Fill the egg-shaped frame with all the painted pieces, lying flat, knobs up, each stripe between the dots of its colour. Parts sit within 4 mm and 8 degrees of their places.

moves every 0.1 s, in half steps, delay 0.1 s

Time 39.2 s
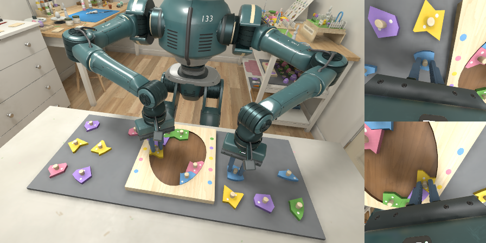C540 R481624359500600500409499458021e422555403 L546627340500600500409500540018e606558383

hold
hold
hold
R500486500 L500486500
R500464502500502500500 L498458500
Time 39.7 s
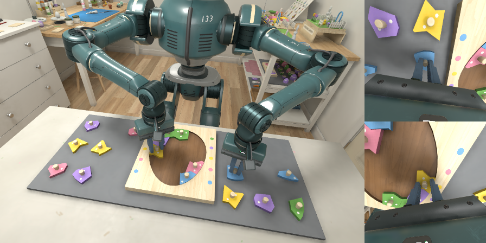C540 R481624359500600500409499458024e422555403 L546627340500600500409500540012e606558383

R495452507500512500500 L482440499
R484454517500528500500 L456442496500502500500
R472468531500542500500 L424460492500504500500
R463480542500550500500 L397476486500506500500e415486463
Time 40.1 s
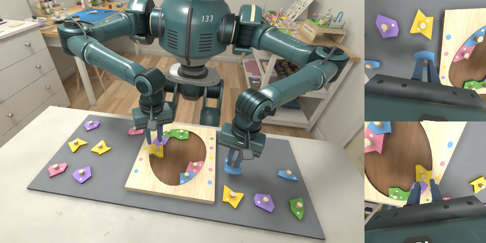C540 R479615362499600499405499470024e419551404 L540616340500600500409500541012e604555381

R458492549502552500500 L383490486500506500500
R456498551502552500500 L377498484500506500500
R455504552500554500500 L379502485
R457510553500554500500 L381502483500504502500
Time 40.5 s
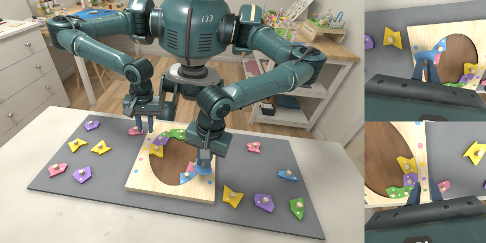C540 R471613370500600500400500502024e409549411 L519614337500600501410500544012e583553374

R458520551502552500500 L399506487498504502500
R458528549502552500500 L427514490498504500500
R466530540500548500500 L458524494498504500500
R476526530500542500500 L482534497
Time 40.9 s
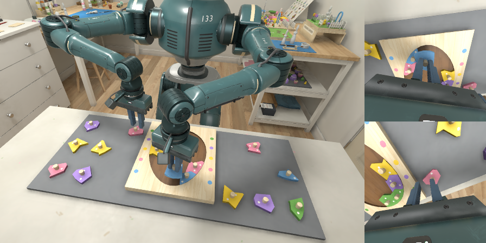C540 R461618382500600500410500544024e399551419 L497616334501600500412500547012e562555373

R486518518502528500500 L496532497
R495508507
R498500502500502500500
hold
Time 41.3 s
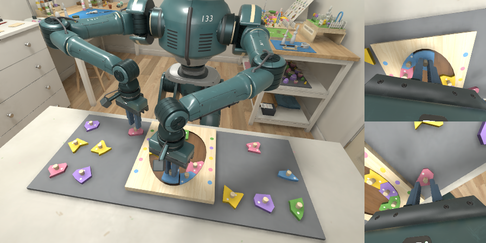C540 R459621385500600501418499558024e396553423 L496621334500600500412500548012e559558373

hold
hold
R500506498e503498496 L502502500
R500514498e503498494 L502506500500498500500
R500522498 L502512500
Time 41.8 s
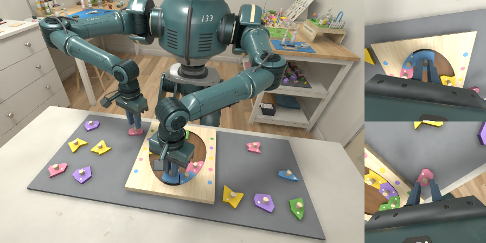C540 R459622385500600500418500558024e396552423 L496621334500600500412500548012e559558373

R500524500 L500514500
R500520500 L501512496
R500516502 L503508494
L503506494
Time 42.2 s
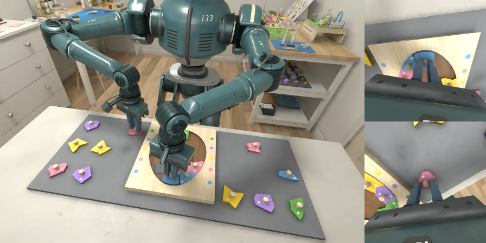C540 R459626385500600500418500558024e396554422 L496624333500600500412500547012e559559373

L500506498
hold
hold
hold
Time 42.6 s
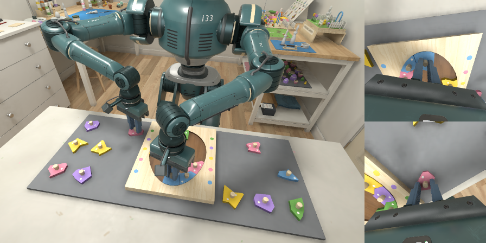C540 R459627385500600500418500558024e396554422 L496625333500600500412500547012e558559373

R500500498500502500476 L502500498500502500512
hold
R500500500500500500500 L500500500
hold
hold
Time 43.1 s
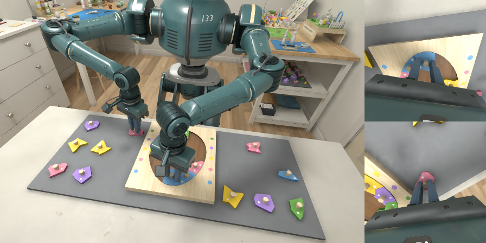C540 R459627385500600500419500558013e396554422 L497625333500600500412500548024e559559373

hold
R500496500 L500496500
R502472498 L502478500500498500500
R505448495500496500500 L509458498
R518440483500484500500 L532450492500492500500
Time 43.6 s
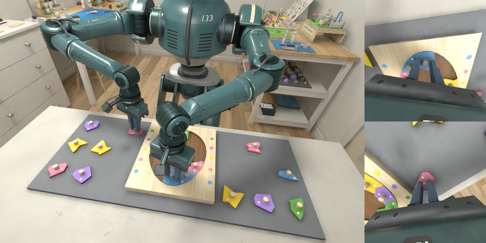C540 R459625385500600500419500558012e396553423 L497623333500600500412500547024e559559373

R533450468500472500500 L558458487500486500500
R552468451500462500500 L589474481502480500500
R564484441500458500500 L609488474500480500500
R571496436500458500500 L619496472500478500500
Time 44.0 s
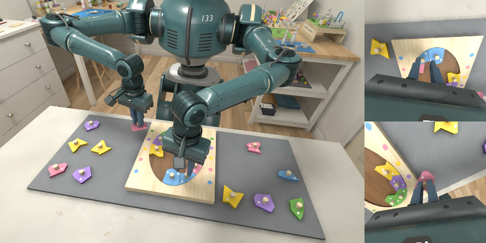C540 R464615380500600500411500546012e402549417 L505615331500600500409500541024e569554373

R572500434500458500500 L621500472500478500500
R572502432498458500500 L622500471500478500500
R572500432498458500500 L622500471500480500500
R572500434498458500500 L621500472500480500500
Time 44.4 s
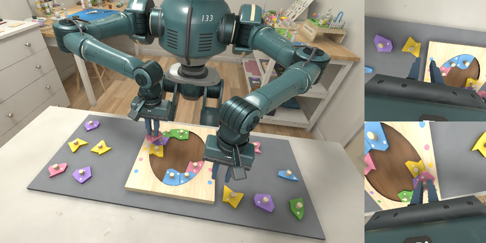C540 R478614367499600501401499517012e418550405 L530614325500600500404500526024e588554375

R570500434498458500500 L621502472502480500500
R567502436498458500500 L622508471500478500500
R563504439498460500500 L621516472500478498500
R550510453498466500500 L619526474500478498500
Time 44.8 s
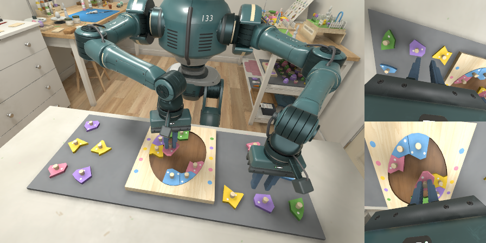C540 R495614352499600501401499483012e436552398 L558615319499600500400499510024e601554380

R535518468498472500500 L609530474500480500500
R516530483498484500500 L583528479500482500500
R503534493 L558522487500486500500
R498524500 L528512493
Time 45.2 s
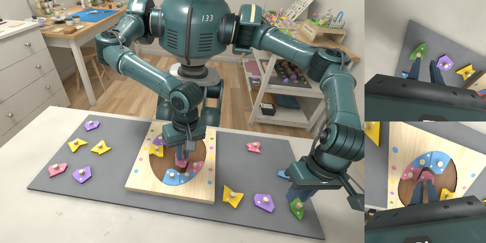C540 R503617345499600500407499464012e448555395 L581620314499600500400499495024e607557384

R500508500500500500500
R500500500 L500500500
hold
hold
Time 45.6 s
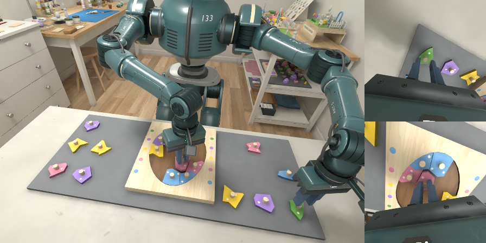C540 R503620345499600500407499463012e449556396 L584622313499600500400500492024e608558384

hold
R498500500
hold
R498500500
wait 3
R498502500 L500506500
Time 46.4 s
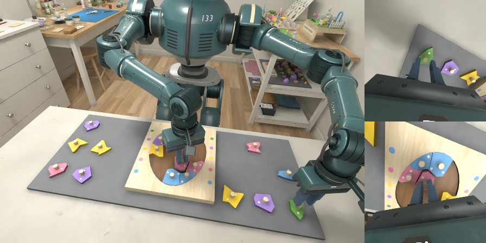C540 R502620344499600500407499463012e448556396 L584622313500600500400500492024e608558384

R498506500 L500514500
R498512500 L500522500
R500514498 L500524500
R503512496 L500520500e498500500
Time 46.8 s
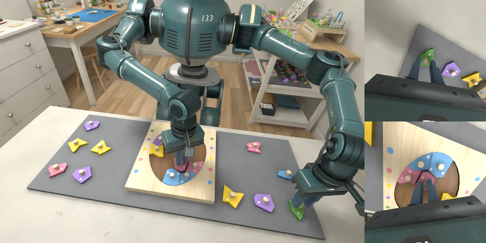C540 R502622344499600500407499464012e448557396 L584625313500600500400500492024e607559384

R503508494 L500514500
R503506496 L500506500
R500504498
hold
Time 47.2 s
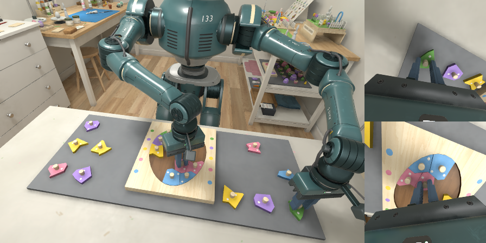C540 R502624344499600500407499463012e450558396 L584627313500600500400500492024e607559384

R500502498
hold
hold
R500502498500500500512 L500502500500500500476
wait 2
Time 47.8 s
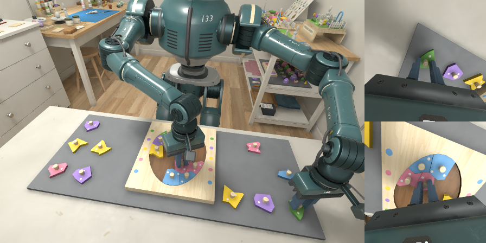C540 R502624343499600500407499463016e450558396 L584627313500600500400500492020e607559384

hold
hold
hold
R500486500 L498484500
R498464502 L498458502500498500500
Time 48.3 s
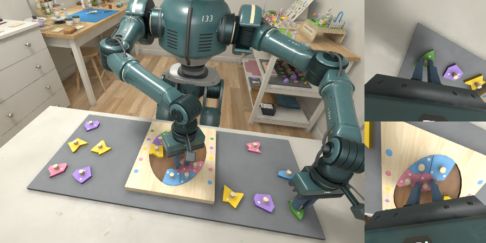C540 R503624343499600500407499463024e450559396 L584628313500600500400500492012e607559384

R487452504500504500500 L485440513500488500500
R468454508500510500500 L467442532500476500500
R446466514500514500500 L441458554500464500500
R429480521500514500500 L421476572502458500500
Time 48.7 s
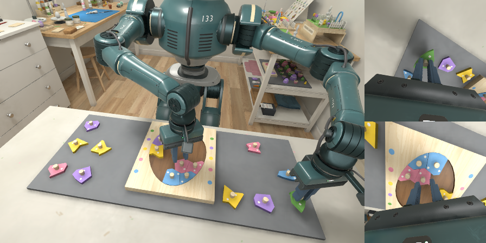C540 R501617344499600500406499465024e446554396 L582619315500600500401500486012e610555385

R418494523500516500500e419484521 L411490583502456500500e513496509
R414500522500516500500 L406498586502454500500e506494503
R414500524502516500500 L403500589502454500500
R416500525502516500500 L403500589502454500500
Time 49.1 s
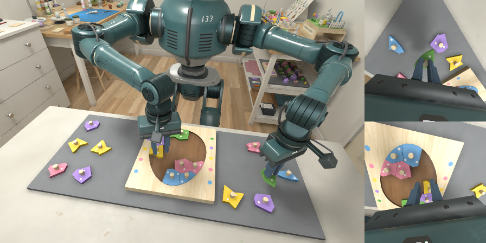C540 R486613348499600499403499476024e429551400 L566614330500600499409500458012e614553388

R416500525500516500500 L403502589502454500500
R414500524500516500500 L403502589502454500500
R414500524500516500500 L403502589502454500500
R414500522502516500500 L406500588500454500500
